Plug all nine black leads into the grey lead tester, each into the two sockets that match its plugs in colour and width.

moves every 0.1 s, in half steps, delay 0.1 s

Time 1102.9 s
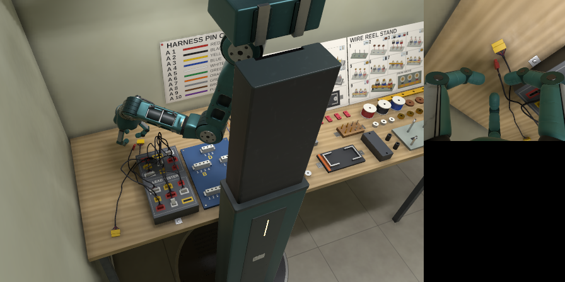C548 R421769491495600507559509420036t500474637i523513636m477513636e498717455

R495528503502522488500t500504498i496498498m504498498
R491536506507532483500t500502500i499499500m501499500
R488538510511538482500t500502499i497498498m503498498
R488532510515540484500t500505497i493496496m507496496
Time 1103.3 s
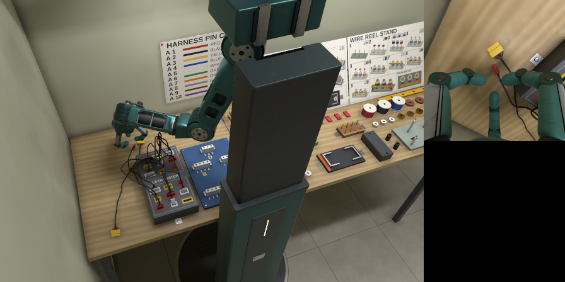C548 R420775492506599510544507410030t500477636i520512636m480512636e491715456

R490524510519536485500t500500499i499499500m501499500
R492518509519530487500t500498502i503501503m497502503
R496514509518526491500i504502503m496502503
R499510506513518494500
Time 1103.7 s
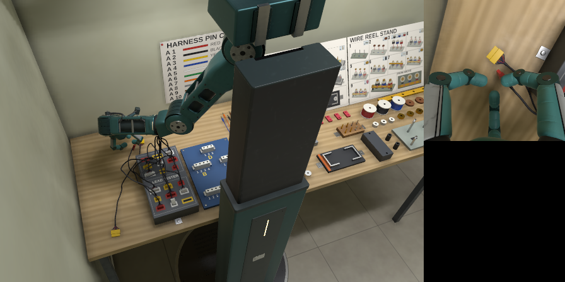C548 R418780495520596520521516403027t500478636i519511636m481511636e474707457

R499508504507508497500t500499500
hold
hold
R502500498
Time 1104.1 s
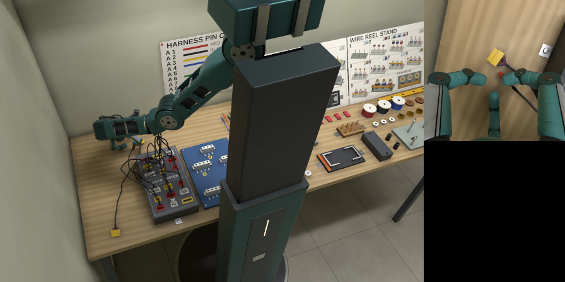C548 R418782496523595523515520403029t500477636i520511636m480511636e467702457

hold
R500502500
R500506500
R500510500
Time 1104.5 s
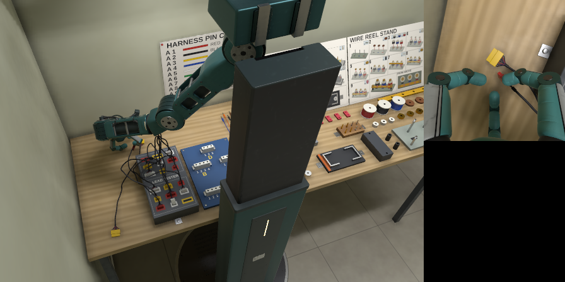C548 R418782496523595523516520403029t500477636i520511636m480511636e467703457

R500510500
R502506500
R506504499
R511502498
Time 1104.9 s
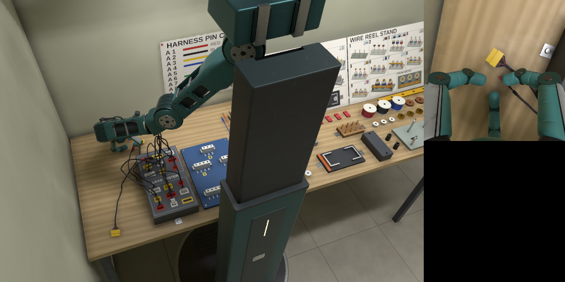C548 R419784496523595523516520403029t500477636i520511636m480511636e466702457

R513504498
R513504498
R513506498
R513508496
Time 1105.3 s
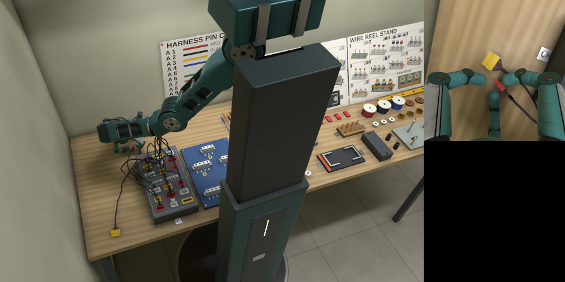C548 R421785495523595523516520403029t500477636i520511636m480511636e469704457

R509508496
R507508497
R507508497
R507506497
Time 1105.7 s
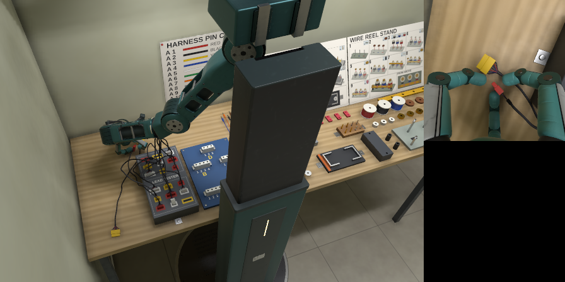C548 R423786495523595523516520403029t500477636i520511636m480511636e471705456

hold
hold
hold
R496494501
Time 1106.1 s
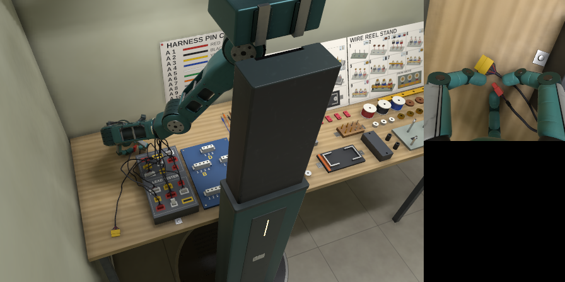C548 R424787494523595523516520403029t500477636i520511636m480511636e472706456

R494486501500502502500m499501500
R496478499497512514500
R503478496493520525500
R503482496491522527500
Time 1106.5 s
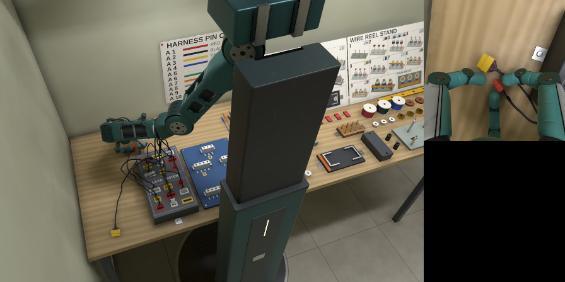C548 R423784494518596520508519402030t500477636i520511636m480512636e474707456

R500488498494518523500
R498494500497510514500
hold
hold
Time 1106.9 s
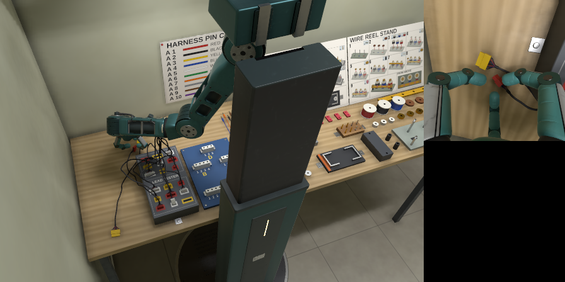C548 R423781493505599515495516401030t500477636i520511636m479512636e482711456

hold
R500506498500504500500
R500512498500508500500
R500514498500508500500
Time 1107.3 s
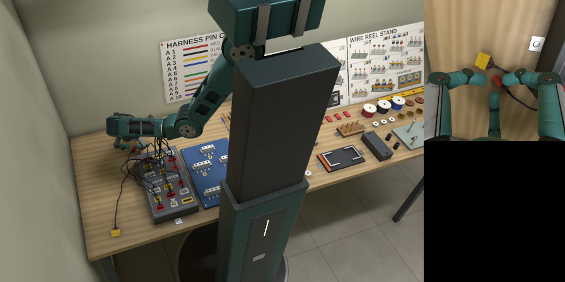C548 R423782493506599515493516401030t500477636i520511636m479512636e481711456

R500512498500506500500
R498506498
R498502498500502500500
hold
